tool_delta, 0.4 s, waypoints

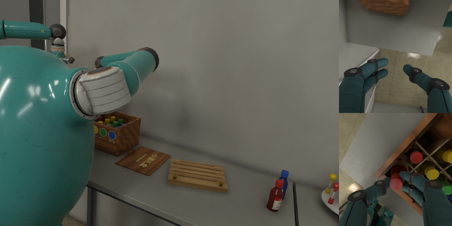R -325 381 1107, -17 98 -6, 92 18 35, 11, tips 0 -14 145, 12 15 147, -12 13 146. L -505 271 1168, 1 100 0, -31 0 -95, 28, tips 0 23 145, 12 -22 147, -12 -22 146. Base. Camera 541, 4 29 96, 99 -12 0

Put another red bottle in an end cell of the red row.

R501508541499500500489t500513495i500485494m500488495 L500500500500500500501t500499500i500500500m500501500
